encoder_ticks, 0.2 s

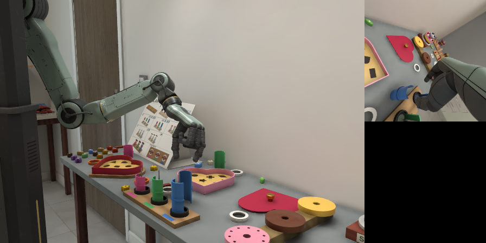R joints 83 16 98 -30 -84 15, 42 -576 963, -31 8 -95, -33 -94 3, 33, tips 19 20 149, 20 92 150, 8 52 90, -13 48 79. Torso joints 745. Base. Camera -990 -809 1262, 96 23 -17, 23 -97 -1
2995,2231,3164,1701,1091,2218,33,19,20,149,20,92,150,8,52,90,-13,48,79,745,0,0,2048

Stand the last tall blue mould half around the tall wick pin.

2986,2223,3138,1708,1119,2205,33,20,20,149,20,92,150,8,52,90,-13,48,79,745,0,0,2048
